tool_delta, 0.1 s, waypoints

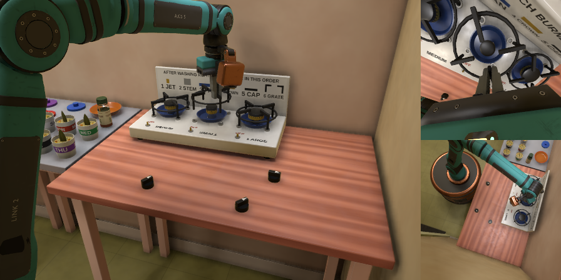R 10 374 988, 0 100 -1, 90 0 44, 6. Camera 522, -1 48 88, 100 2 0

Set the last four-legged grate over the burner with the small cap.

R501502516500500500494
